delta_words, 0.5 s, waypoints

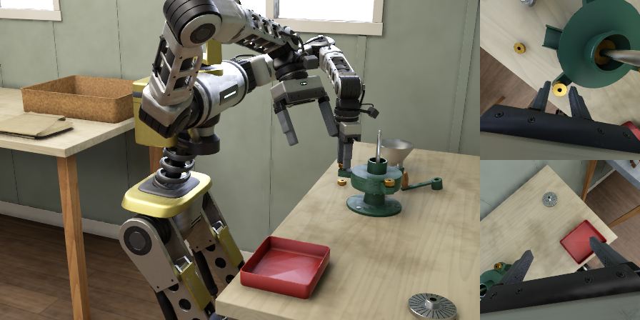R 156 333 1156, 32 86 -39, -78 0 -63, 110. L 290 507 1484, 0 100 0, 16 0 -99, 36. Base. Camera 1425, 0 32 95, 100 0 0

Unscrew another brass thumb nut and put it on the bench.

R right 0 tipaway 0 L down 1 away 1 cw 6 close 22 B500500500
